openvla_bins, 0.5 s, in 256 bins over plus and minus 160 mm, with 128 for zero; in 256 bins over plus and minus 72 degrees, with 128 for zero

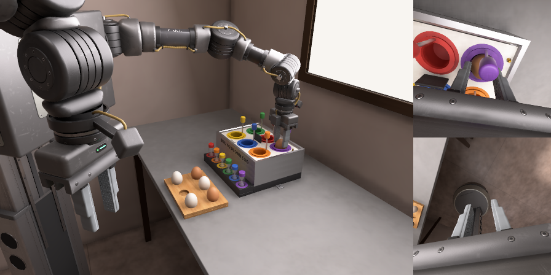R -149 105 422, 2 90 43, -39 41 -83, 33. L 282 15 1145, 1 90 43, 43 39 -82, 40. Base. Camera 1459, -2 -90 -43

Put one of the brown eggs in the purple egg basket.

128 128 128 128 128 128 76 128 133 131 127 129 129 126 128 128 128
